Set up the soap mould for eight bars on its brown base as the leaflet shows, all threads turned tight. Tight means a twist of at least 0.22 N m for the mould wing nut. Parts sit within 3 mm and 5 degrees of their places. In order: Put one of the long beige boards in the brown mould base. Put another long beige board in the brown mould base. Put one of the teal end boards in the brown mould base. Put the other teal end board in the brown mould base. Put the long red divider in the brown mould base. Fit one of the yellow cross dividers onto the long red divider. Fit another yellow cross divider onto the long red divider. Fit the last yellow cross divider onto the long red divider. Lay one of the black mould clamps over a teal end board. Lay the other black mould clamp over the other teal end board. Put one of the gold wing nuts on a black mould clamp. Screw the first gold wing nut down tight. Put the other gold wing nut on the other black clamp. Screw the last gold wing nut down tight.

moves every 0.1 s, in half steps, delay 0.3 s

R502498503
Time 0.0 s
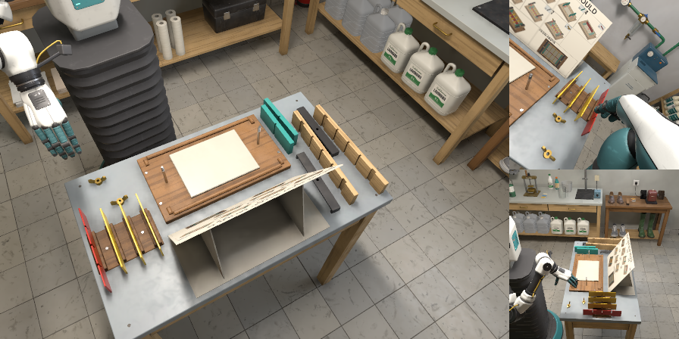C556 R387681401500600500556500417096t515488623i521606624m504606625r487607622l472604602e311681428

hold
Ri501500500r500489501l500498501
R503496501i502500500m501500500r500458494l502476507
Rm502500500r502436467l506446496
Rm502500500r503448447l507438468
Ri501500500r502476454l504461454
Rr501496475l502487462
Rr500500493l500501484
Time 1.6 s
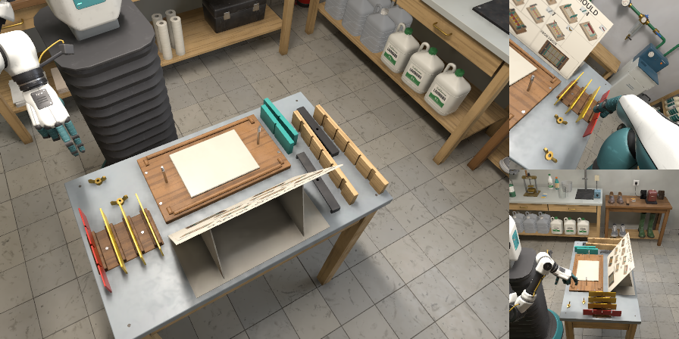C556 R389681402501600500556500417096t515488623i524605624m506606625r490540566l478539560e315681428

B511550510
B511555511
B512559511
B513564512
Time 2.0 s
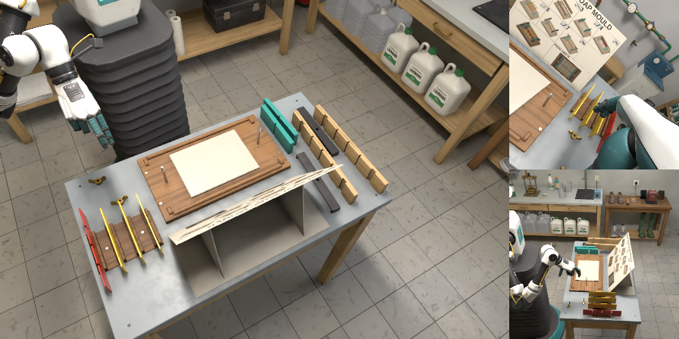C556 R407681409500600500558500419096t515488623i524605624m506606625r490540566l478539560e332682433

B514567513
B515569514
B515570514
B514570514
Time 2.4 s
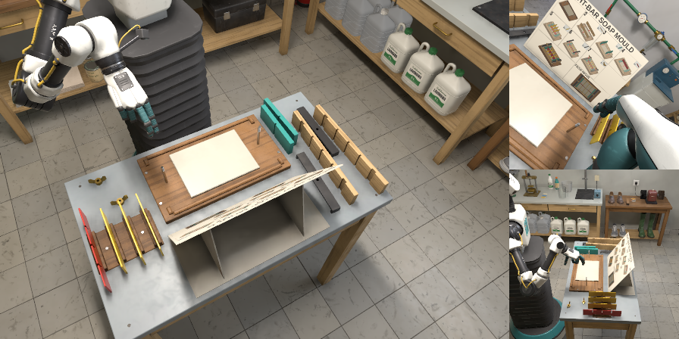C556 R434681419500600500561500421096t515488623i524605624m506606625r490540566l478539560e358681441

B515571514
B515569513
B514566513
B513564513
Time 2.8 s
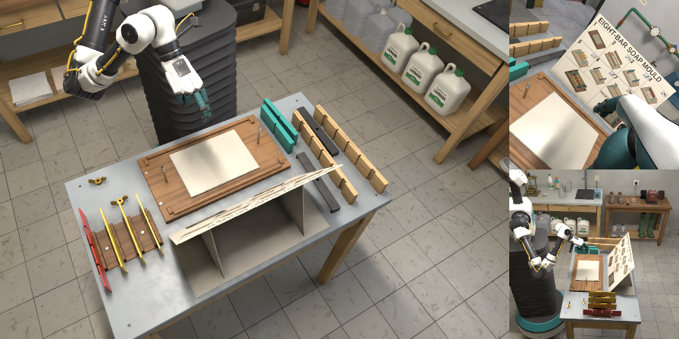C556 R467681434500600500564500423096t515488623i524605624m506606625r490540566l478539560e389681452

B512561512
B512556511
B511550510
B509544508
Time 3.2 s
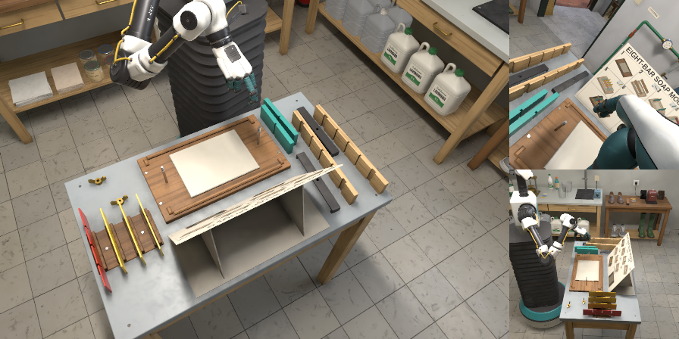C556 R497681449500600500567500426096t515488623i524605624m506606625r490540566l478539560e418681464

B508538507
B507531506
B505524505
B503516503
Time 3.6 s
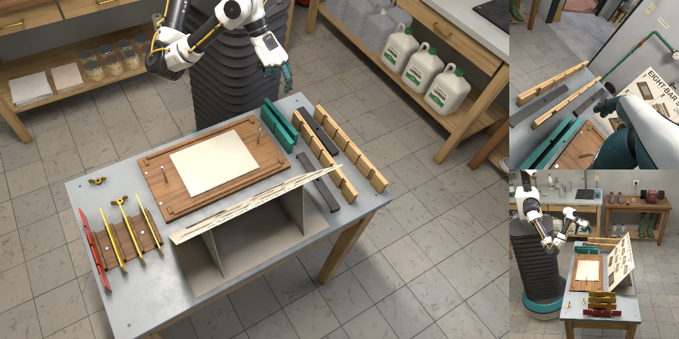C556 R521681461500600500569500428096t515488623i524605624m506606625r490540566l478539560e440680474

B502508502
hold
hold
hold
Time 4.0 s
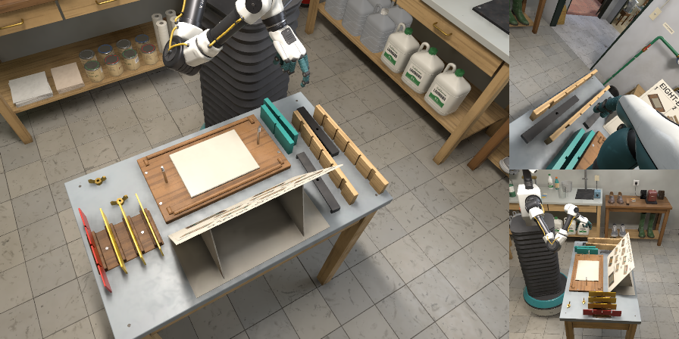C556 R532681468500600500570500429096t515488623i524605624m506606625r490540566l478539560e451680479

hold
hold
hold
hold
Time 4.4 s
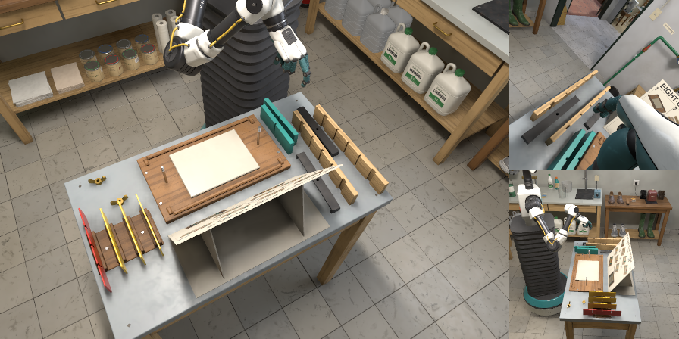C556 R531681467500600500570500429096t515488623i524605624m506606625r490540566l478539560e452680479

hold
hold
hold
R506498506502500499500
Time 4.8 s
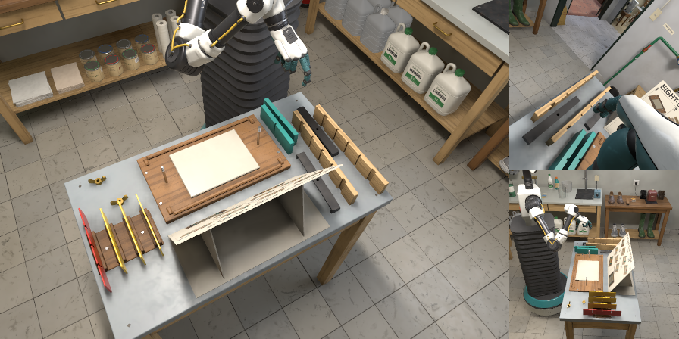C556 R532681468500600500570500429096t515488623i524605624m506606625r490540566l478539560e453681480

R509498511504500495500
R513498515508500493500
R517500518512500489500
R523500524517500486500
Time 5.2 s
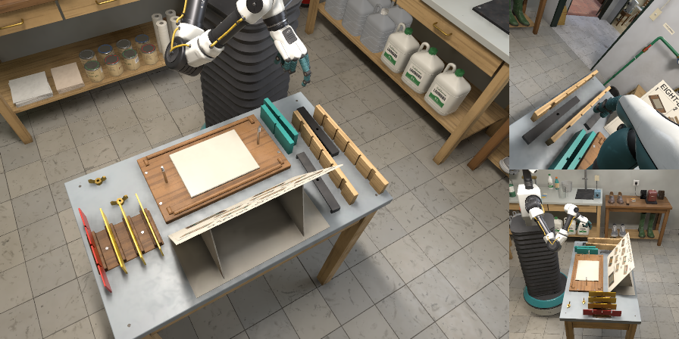C556 R532681468501600500570500429096t515488623i524605624m506606625r490540566l478539560e453681480

R524500530521500484500
R530498536524502482500
R533496541528504477500
R535492547536504475500
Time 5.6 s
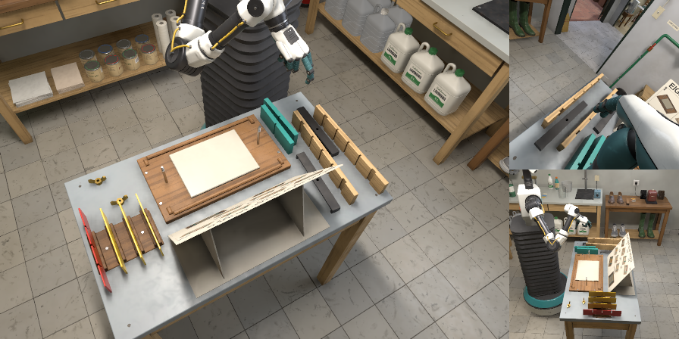C556 R535681472508599509570501429096t515488623i524605624m506606625r490540566l478539560e452682481

R537488550542504472500
R538482552548506471500
R537474553554508470500
R537466553560510468500
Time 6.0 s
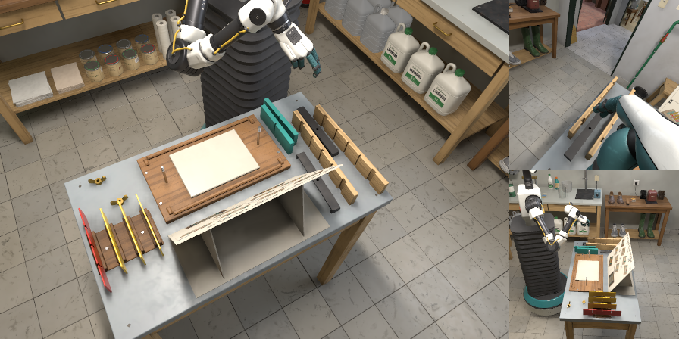C556 R542681480523593528569505428096t515488623i524605624m506606625r490540566l478539560e453685483

R535458549567514469500
R534448543575516469500
R529440532584516469500
R524434518591518469500
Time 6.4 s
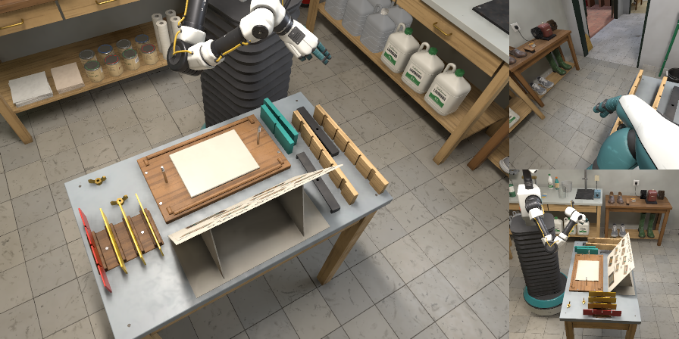C556 R550676491542570557568517429096t515488623i524605624m506606625r490540566l478539560e452688487

R517430502596520471500
R512428484603520472500
R505432460610520475500
R499440436620520476500
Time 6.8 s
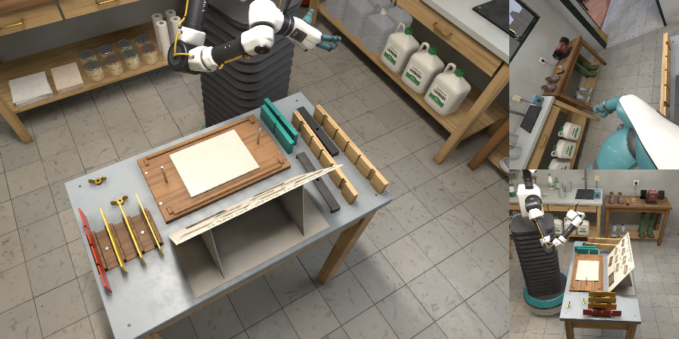C556 R556662499560519577566542438096t515488623i524605624m506606625r490540566l478539560e451692493

R492456413624522476500
R484476394629522476500
R474498381630520475500
R468516374629518473500
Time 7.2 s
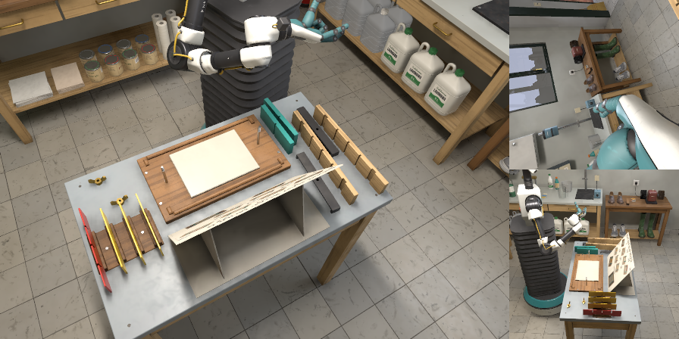C556 R558646490568453556569566471096t515488623i524605624m506606625r490540566l478539560e449696500

R461530375623516470500
R460538385614514466500
R461536398603512463500
R467532413593508461500
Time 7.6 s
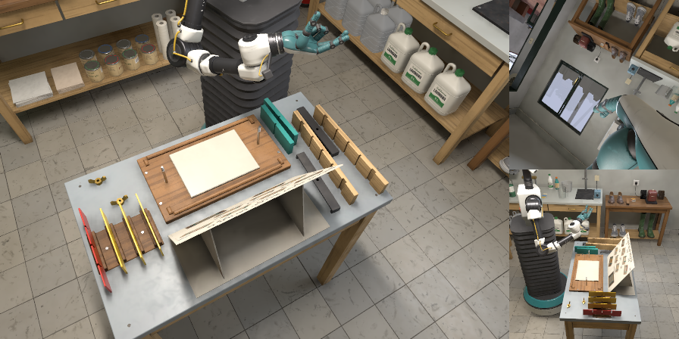C556 R552643464560421486580557521096t515488623i524605624m506606625r490540566l478539560e447700509

R474528425586504461500
R481528437579502460500
R491532448577500461500
R501540458577496461500
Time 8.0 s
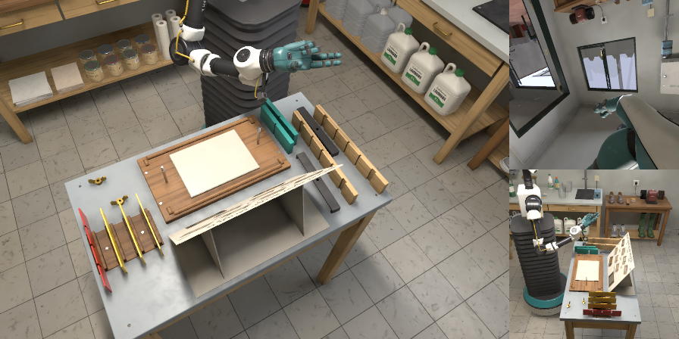C556 R543652440540442429590511541096t515488623i524605624m506606625r490540566l478539560e449703515

R513546470576492464500
R525550484573486466500
R536554495574484468500
R548556507573480470500
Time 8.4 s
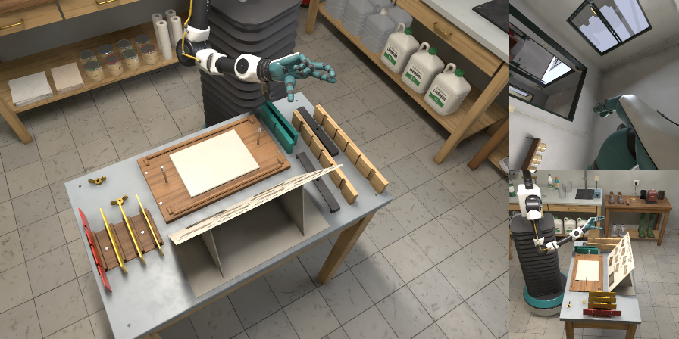C556 R540661427530481407586464535096t515488623i524605624m506606625r490540566l478539560e454705517

R556556519574476472500
R568556531574472477500
R574554538571472487500
R575548536561472502500
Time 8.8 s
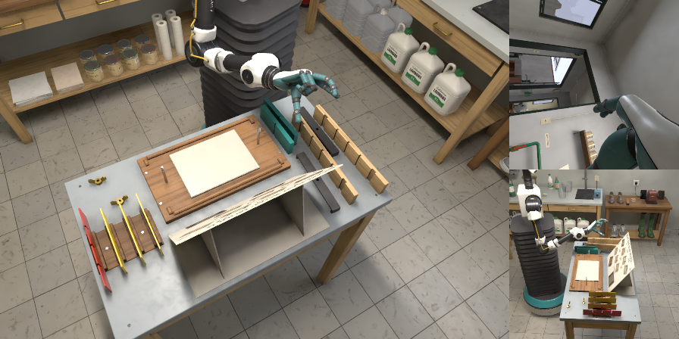C556 R546675425541521411571432516096t515488623i524605624m506606625r490540566l478539560e461707519

R566540527546476516500
R554534518533480525500
R542528513526484529500
R533524514522484531500
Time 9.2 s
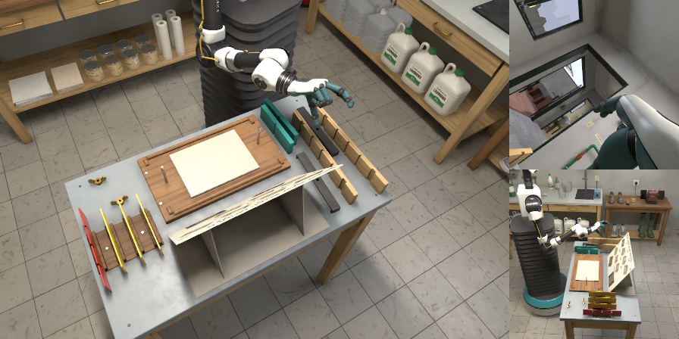C556 R561687432558554439563423492096t515488623i524605624m506606625r490540566l478539560e471708520

R527520515518484531500
R523516517517484530500
R520512519516486528500
R517508522516486528500
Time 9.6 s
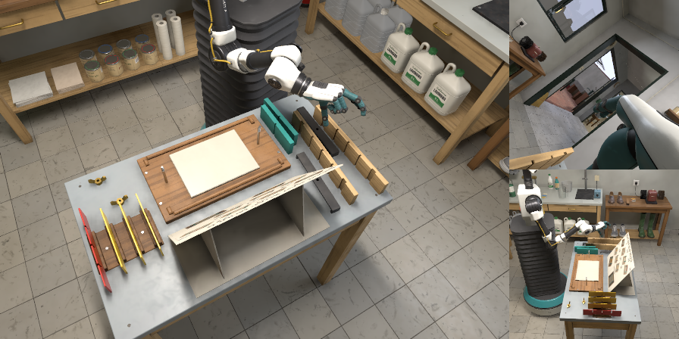C556 R571695436553575459578438487096t515488623i524605624m506606625r490540566l478539560e482706514

R513504523516484528500
R509498525515484526500
R505496525512486525500
R503494526511486524500
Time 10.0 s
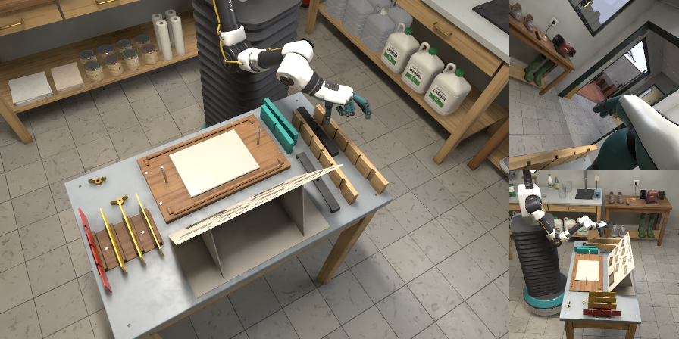C556 R574699440540588473589457489096t515488623i524605624m506606625r490540566l478539560e492702510

R502492524510486522500
R500490521511486519500
R497488520510488517500
R496488521508490518500
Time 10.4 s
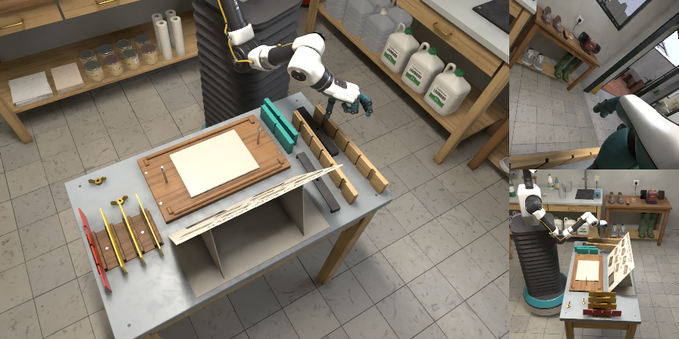C556 R575700445525596485596474496096t515488623i524605624m506606625r490540566l478539560e500698507

R496486521507490517500
R496486518506490515500
R495488516505490513500
R496488514506492510500
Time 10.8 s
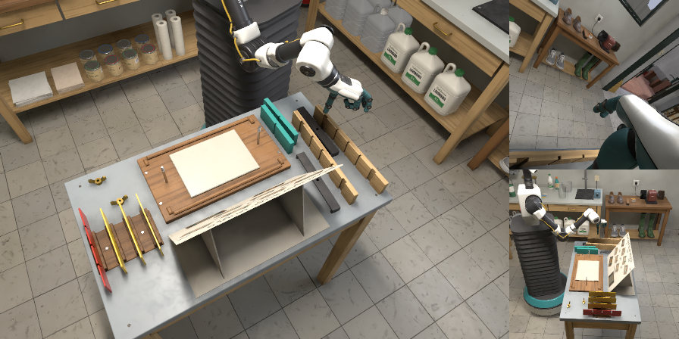C556 R574699449513599494599487503096t515488623i524605624m506606625r490540566l478539560e506694504

R495490512505494509500
R496490509504496507500
R498492508501496506500
R499494507
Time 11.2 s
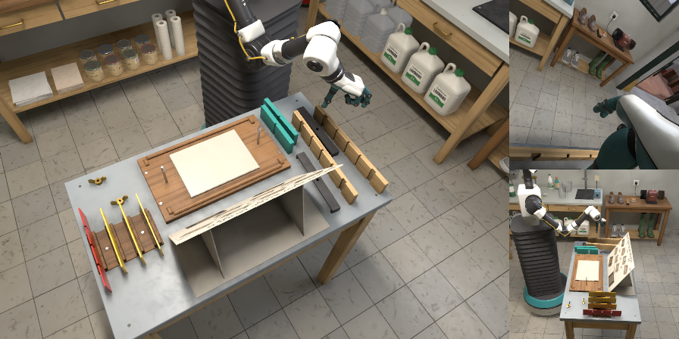C556 R573697452504600498599496510096t515488623i524605624m506606625r490540566l478539560e509691502

hold
hold
R499496503
hold
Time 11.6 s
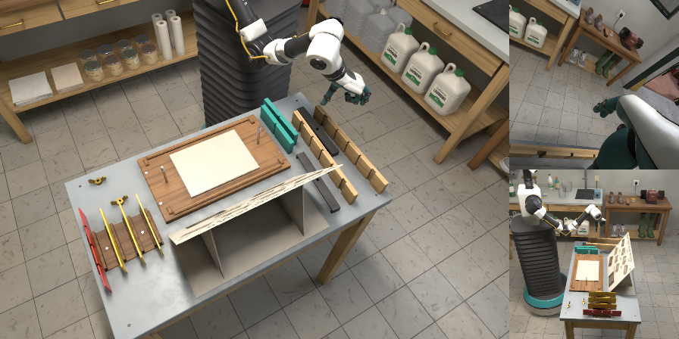C556 R572696453500600500599500512096t515488623i524605624m506606625r490540566l478539560e511690502

R499494503
R498492505
hold
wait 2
R515526478501484502500t500505501i500493501m500494500
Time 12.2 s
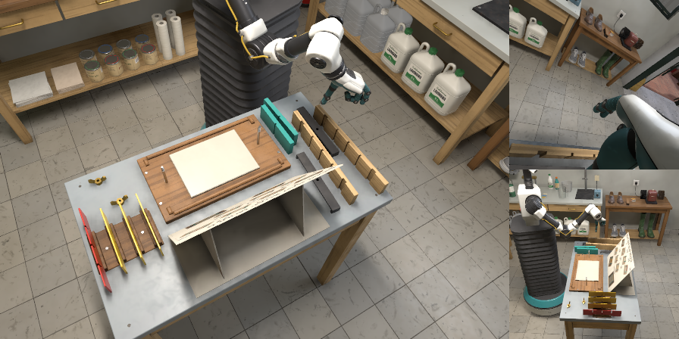C556 R572695453500600500599500512096t515488623i524605624m506606625r490540566l478539560e511690502

R529554454501470502500t500512501i500485501m500488500
R536568441500464500500t500512501i500486501m500488500
R534566442499464498500t500513500i500489500m500488500
R528556452499466498500t500512500i500489500m500488500
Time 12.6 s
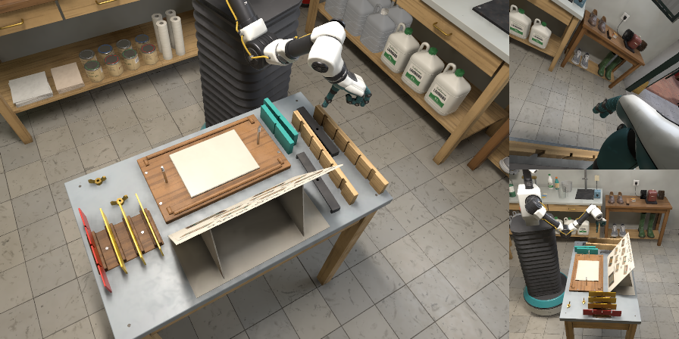C556 R574699451499600500598500519096t515490624i524601625m506603625r490540566l478539560e511689501

R524544461499470498500t500513500i500489500m500488500
R518534471499476498500t500513500i500489500m500488500
R510518485499486498500t500512500i500488500m500488500
Rt500510500i500489500m500488500
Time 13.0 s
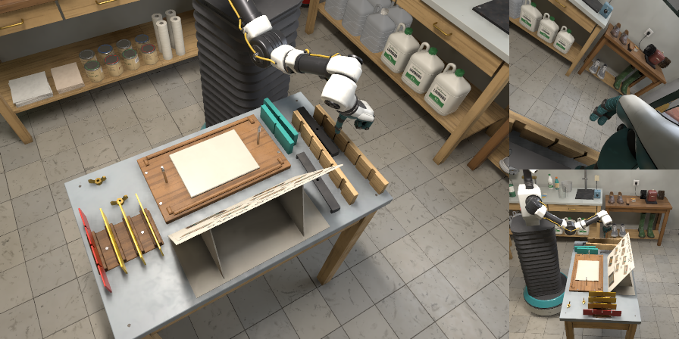C556 R580712439499600501591500542064t515507624i524584626m506587625r490540566l478539560e515679491

Rt500509500i500494500m500495500
Rt500502500i500496500m500495500
Rt500503500m500497500
Ri500497499m500498499
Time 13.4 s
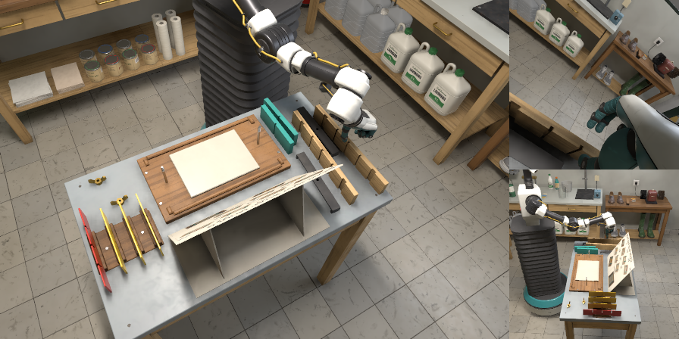C556 R582716436500600501587500550036t515520624i524571626m506573625r490540566l478539560e518670486

R499510503t500501500i500499500m500499500
R499526503498500501500t500504499i500498499m500497499
R499536503t500501500i500501500m500500501
R500534504m500499500
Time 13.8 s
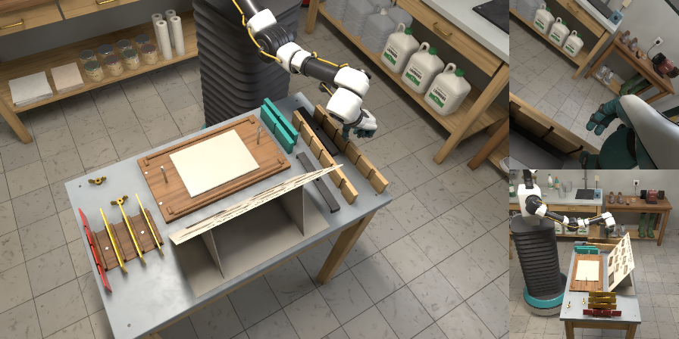C556 R582716436500600501587500550029t515524624i524567625m506569625r490540566l478539560e518670486

R499530503
R499528503
R499520503
hold
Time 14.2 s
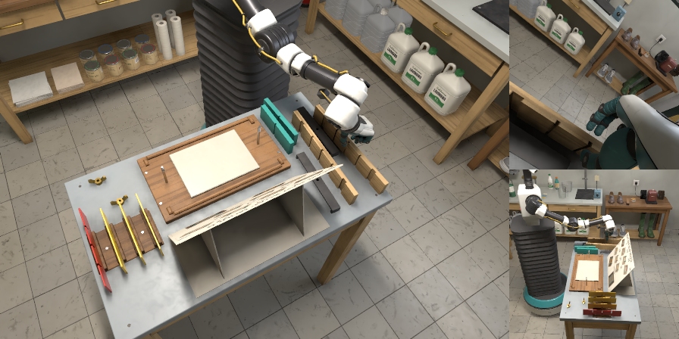C556 R582723436499600500587500550028t515525624i524568625m506568625r490540566l478539560e519670486

hold
hold
Rt500505500i500496500m500495500
hold
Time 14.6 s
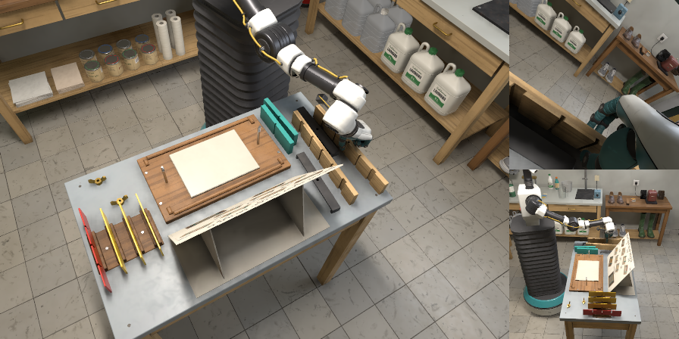C556 R582727436500600500587500550028t515525624i524568625m506568625r490540566l478539560e519670486

Rt500505500i500496500
Rt500504500i500496500m500495500
Rt500504500i500496500m500495500
Rt500504500i500496500
Rt500504500i500496500m501500500
